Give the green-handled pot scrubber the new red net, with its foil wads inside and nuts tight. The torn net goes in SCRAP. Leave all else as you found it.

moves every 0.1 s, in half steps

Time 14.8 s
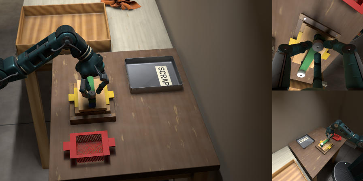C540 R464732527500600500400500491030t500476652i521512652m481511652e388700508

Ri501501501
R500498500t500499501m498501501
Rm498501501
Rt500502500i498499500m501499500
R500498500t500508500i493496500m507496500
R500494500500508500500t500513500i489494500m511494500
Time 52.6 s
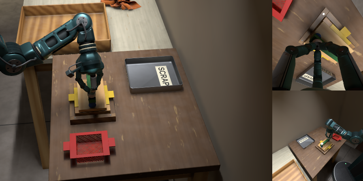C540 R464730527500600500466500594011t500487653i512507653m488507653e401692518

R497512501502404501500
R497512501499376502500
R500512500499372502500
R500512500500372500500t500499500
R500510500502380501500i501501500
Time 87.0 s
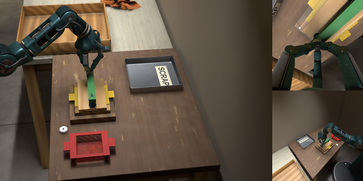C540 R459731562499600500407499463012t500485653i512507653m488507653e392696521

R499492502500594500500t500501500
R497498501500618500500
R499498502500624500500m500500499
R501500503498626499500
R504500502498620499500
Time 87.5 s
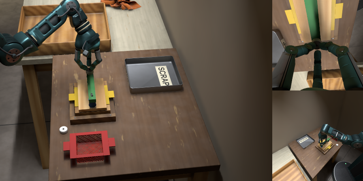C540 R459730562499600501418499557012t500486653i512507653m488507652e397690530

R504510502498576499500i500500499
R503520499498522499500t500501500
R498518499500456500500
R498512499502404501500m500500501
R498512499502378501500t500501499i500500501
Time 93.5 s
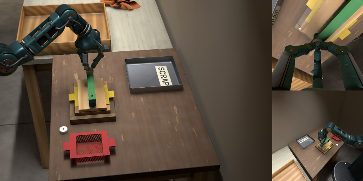C540 R459730562499600500403499474011t500485653i512507653m488507653e392695522

R499498502500620500500t500501500
R501498503498626499500
R501498503498626499500
R504500502498618499500
R502512501498576499500
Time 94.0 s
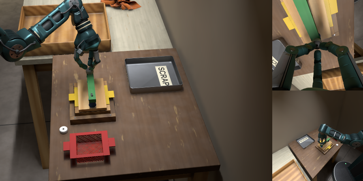C540 R459729562499600501431499572011t500486653i512507653m488507653e399687533

R502520501500522500500
R498516499500456500500
R498512499502404501500
R500512500500378500500
R500512500500372500500
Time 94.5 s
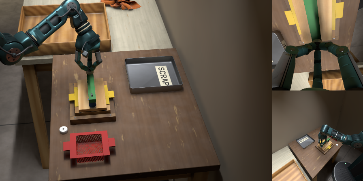C540 R459731562499600500408499539010t500487652i511507652m488507652e395691528

R500512500500372500500t500499500
R500512500502378501500
R502510501503420499500
R501510503503466499500i501501500
hold
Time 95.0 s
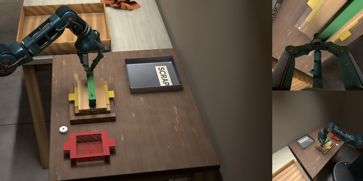C540 R459731562499600500407500463010t500487652i512507652m489507652e392696521

Rt500499501
R501508503m498501500
R502498501
R500488500500506500500t500498501m498501501
R500488500500548500500m500500501
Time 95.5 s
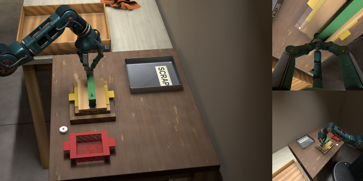C540 R459730562499600500406499467012t500486653i512507652m487508653e392696521

R499494502500594500500m501500500
R499498502498618499500t500501500
R501498503498624499500
R503498503498626499500
R504502502498618499500
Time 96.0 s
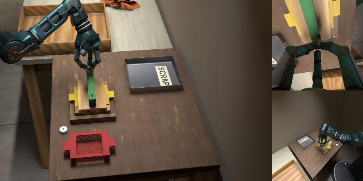C540 R459729562499600500424499565011t500486653i512507652m488507652e397690531

R502512501498576499500
R500522500500522500500
R498518499500456500500
R497514501502404501500t500499500
R497514501501378503500i500500501
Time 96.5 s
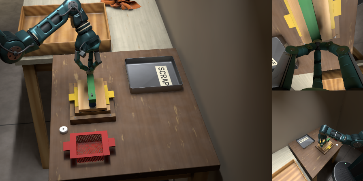C540 R459731562500600500413500549010t500487652i512507652m488507652e397689531

R499512502499372502500t500498501
R499512502500370500500i500500501
R499510502503380499500
R499500502503422499500t500498501m499500501
R501490503503474499500
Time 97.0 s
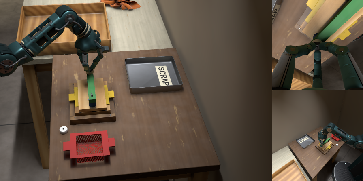C540 R459730562499600500407499464011t500486653i512507653m488507653e392695521

R501488503500540500500
R499492502500592500500t500501500
R499496502500620500500t500501500
R501498503500626500500
R502498501500626500500
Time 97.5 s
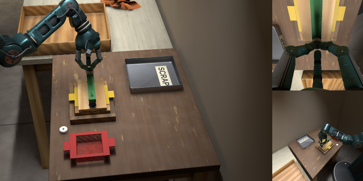C540 R459729562499600501412499547011t500486653i512507653m488507653e395692528

R502502501498618499500
R502512501498576499500
R502522501498524499500
R500518500500456500500
R498514499502404501500
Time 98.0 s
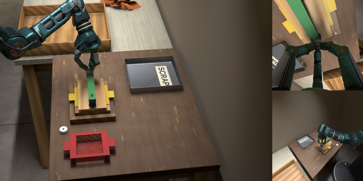C540 R459731562500600501426500567011t500487653i512507653m488507653e399687533

R498514499500378500500
R500514500500372500500
R500514500500370500500t500499500
R500510500500378500500
R502500501501420498500
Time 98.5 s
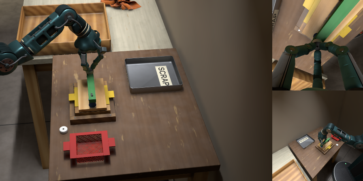C540 R459731562499600500405499468010t500486652i511507652m488507652e392695522

R502490501503474499500
R501488503500542500500
R499492502500594500500
R499496502500620500500
R502498501500624500500
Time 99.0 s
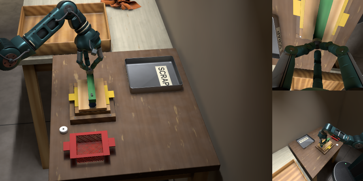C540 R459729562499600501404499527011t500486652i512507653m488507653e393693526

R503498503498624499500
R504502502498618499500
R502512501498576499500
R500522500498522499500
R498518499500456500500
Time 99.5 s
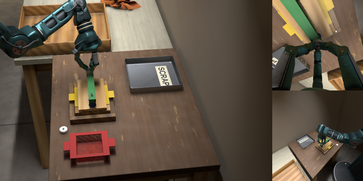C540 R459731562500600500438500578011t500486652i512507652m488507652e400686534

R498514499502406501500
R498514499500378500500
R498512499500370500500t500501500
R500512500500370500500
R500510500500380500500i501501500
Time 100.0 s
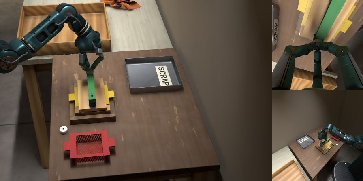C540 R459731562499600500401499485010t500487652i511506652m488507652e392694524

R500500500501422498500
R500488500501474498500
R502488501500540500500
R501492503500592500500t500499500
R499498502500620500500
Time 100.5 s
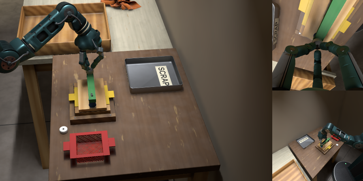C540 R459729562499600500400499504011t500486652i512507652m488507653e393694524

R499498502500626500500
R501498503500626500500
R504500502498616499500
R504512502498576499500
R500522500498524499500
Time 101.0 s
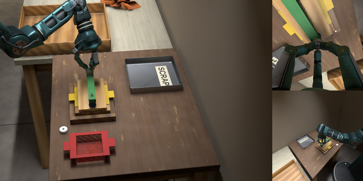C540 R459731562500600500441500581011t500486652i512507652m488507652e400686534

R498518499500456500500
R496512498502404501500
R498512499500378500500
R498512499500370500500t500500501i500500501
R498512499500370500500
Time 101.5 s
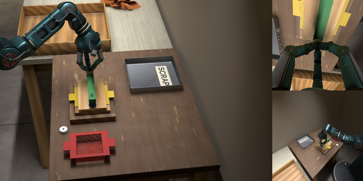C540 R459731562499600500400499507010t500487652i512507652m489507652e393693526

R501510498500380500500
R500500500501422498500
R500488500500474500500
R502488501500540500500
R501492503500592500500
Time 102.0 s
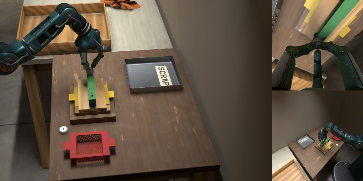C540 R459729562499600500401499483011t500486653i512507653m488507653e392695522

R499498502500618500500
R499498502501626498500
R502498501498626499500
R504500502498618499500
R504512502498576499500
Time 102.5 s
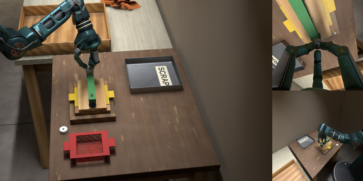C540 R459729562499600501431499572011t500486653i512507653m488507653e399687533

R500522500500522500500
R498518499500456500500
R497514501502404501500
R497514501500378500500
R500514500500372500500
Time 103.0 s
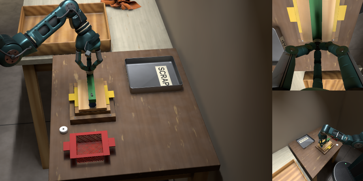C540 R459730562500600500405500530011t500486653i512507653m488507653e395691529

R500512500500370500500
R500512500500378500500i501500500
R500512500500420500500t500499500
hold
R502512501502492501500
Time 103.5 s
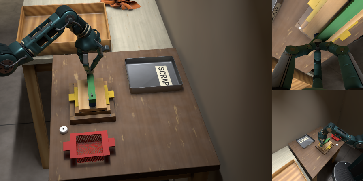C540 R459731562500600500407500463011t500487652i512507652m488507652e392695521

hold
hold
R500498500
R500488500500506500500
R501486503500548500500
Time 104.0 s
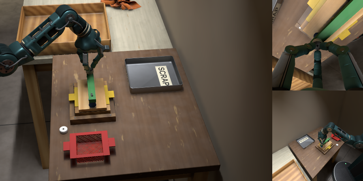C540 R459729562499600500406499467012t500486652i512507652m488507653e392696521

R501492503498594499500
R499498502498620499500
R499498502498624499500
R501498503498626499500
R504502502498618499500
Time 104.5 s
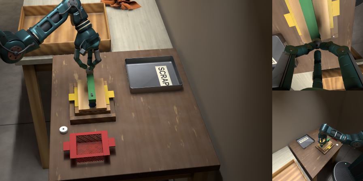C540 R459729562499600500424499565012t500486652i512507652m488507653e397689531

R504512502498576499500
R503522499500522500500
R498518499500456500500
R496514498502406501500
R496514498500378500500
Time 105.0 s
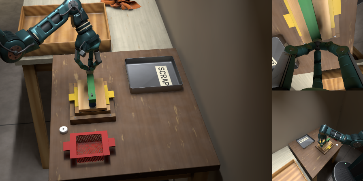C540 R459731562500600501413499550011t500486652i512507652m488507652e397689531

R499512497500370500500
R499512497500370500500t500500501
R501510498500380500500
R501500498500422500500i500500501
R500488500500474500500
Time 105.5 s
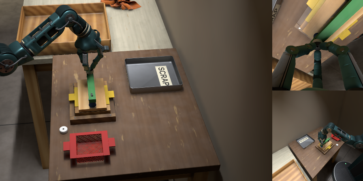C540 R459730562499600500407499464011t500486653i512507653m488507653e392695521

R501488503500540500500
R501492503500592500500
R499496502500620500500i500500499
R499498502499626497500t500500499
R502498501499626497500
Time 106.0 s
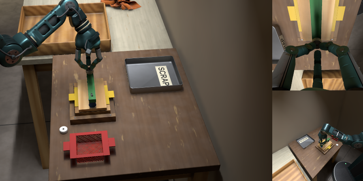C540 R459729562499600500412499548011t500486653i512507652m488507653e395691528

R504502502498616499500
R504512502500576500500
R502522501500522500500
R498520499500456500500
R496512498500404500500
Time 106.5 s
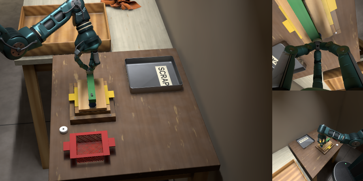C540 R459731563500600501426500567011t500486652i512507652m488507652e399687533

R497512497499378502500t500500501i500500501
R499512497499372502500
R499512497500370500500
R498510499501380498500t500499501
R500500500501422498500
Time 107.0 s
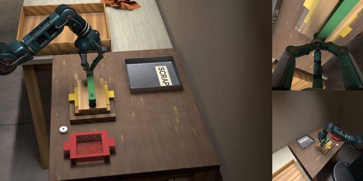C540 R459730562500600500405500469010t500487652i511507652m488507652e392695522

R502488501500474500500t500498501
R502486501500540500500
R499492502500592500500
R499498502500620500500t500500499
R501498503501626498500
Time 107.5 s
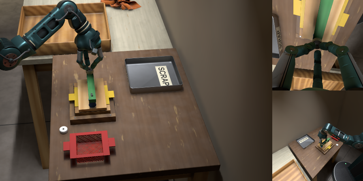C540 R459729562499600501404499527012t500486653i512507653m488507653e394693526

R502498501498626499500
R502502501498618499500
R504512502498576499500
R502522501498522499500
R498518499500456500500
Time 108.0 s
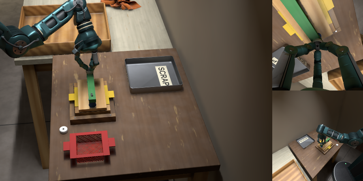C540 R460730563500600500438500578011t500486652i511507652m488507652e400686534

R496514498502404501500
R497512497499378502500
R499512497500372500500t500500501
R501512498500372500500
R501512498501380498500
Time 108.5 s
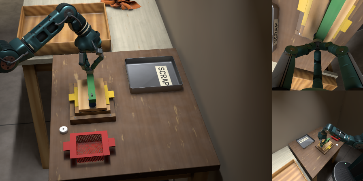C540 R459730562499600500400499496010t500487652i511506652m488507652e393694524

R500512500501420498500i502501501
hold
R502512501500492500500
hold
Rt500498501i502501501
hold
R502510501t500495501i505503501m497502501
R502502501t500488501i511506501m491505501
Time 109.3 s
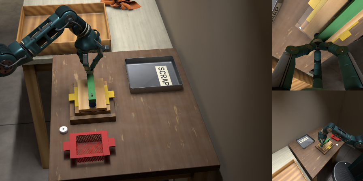C540 R459731562500600500407500462010t500487652i511507652m488507652e392696521

R502492501500502500500t500480501i518510500m484509500
R502490501500520500500i518510500m484509500
R500492500500542500500t500494500i508504500m493504500
R498498499500554500500t500501499i499500500m499500500
R500502500500556500500t500503499
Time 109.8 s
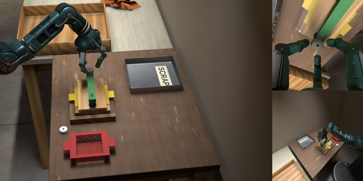C540 R459729562499600500401499486045t500470653i528516652m474515653e392695523

R500504500500556500500
R501506503498556499500t500501500
R502508501498556499500
R499508502500552500500
R498512499500534500500
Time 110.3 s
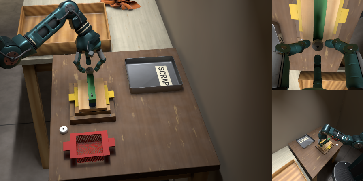C540 R459731562500600500406499535041t500472652i525514652m475514652e394692528

R500510500
R500510500
R500506500
hold
hold
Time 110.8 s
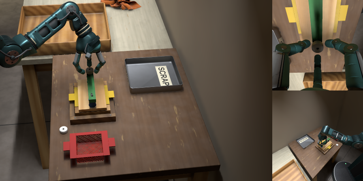C540 R459733562500600500408500540041t500472652i525514652m475514652e394692528

hold
R500502500t500505500i496498500m504498500
R500504500
R500504500500498500500t500505500i496498500m504498500
Rt500505500i496498500m504498500
Rt500505500i496498500m504498500
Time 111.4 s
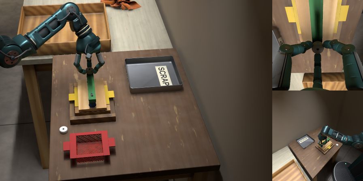C540 R459734562500600500408500539029t500478653i520512652m480512652e394692528

R500498500500494500500t500502500i496498500m504498500
R498500499500466500500t500499500i500500501m504497500
R497500501500434500500i501500500m502499500
R498500499500416500500t500506498i494497497m504497498
R501498498501418498500t500511496i488493494m508495495
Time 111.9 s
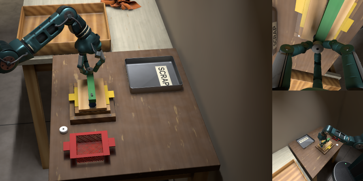C540 R459734562500600500400500494026t500479653i519511652m483510652e392695524

R501496498503440499500t500514494i485491492m512493493
R500492500502466501500i486491493
R500490500500486500500t500510496i489493495m510494496
R500492500t500508497i491494496m507495497
R500496500i491494496
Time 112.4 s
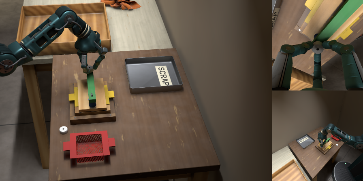C540 R459732562500600500404500472024t500479652i519511652m483510652e391696521

R500498500i491494496m508495496
Ri491494496
hold
R497498501
R492488503
R481480509500498500500i491493496
R457490519i491493496
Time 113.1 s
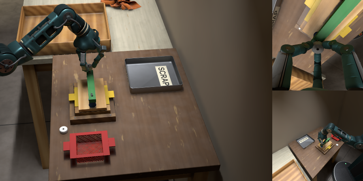C540 R458730563500600500404500472024t500479652i519511652m483510652e391696522

R429512531500498500500i491493496
R405532541500496500500i491493495
R397544546i491493495
R405564543499498502500i491493495
R423582535i492493496
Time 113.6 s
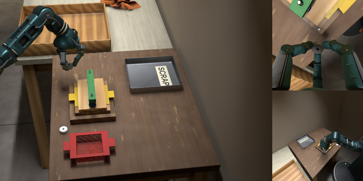C540 R435738573500600500405500469024t500479652i518511652m483510652e378700520

R453592520i492493496
R479586509t500509496i491492496m508494496
R494566504i491492496m508494496
R497546501t500511496i490491495m510494495
R500532500t500509496i491492495m508494496
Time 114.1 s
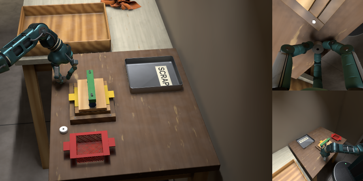C540 R429757576499600500405499469024t500480652i519511652m483510652e373702517

R500524500i492492495m507495496
Ri492492495m507495496
R500504500t500509497i492492496m507495496
Ri492492496m507495496
Ri492492496m507495497
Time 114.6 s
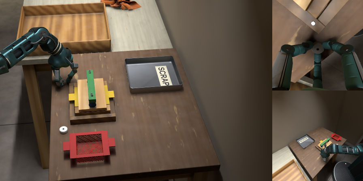C540 R429760576500600500405500469024t500480653i519511652m483510652e373702517

Rt500507497i494494497m506496497
Rt500502499i498498499m502499499
Rt500499500i501500500m499500500
Rt500499500i501501500m499501500
Rt500498500i502501500m498501500
Rt500498500i502501500m498501500
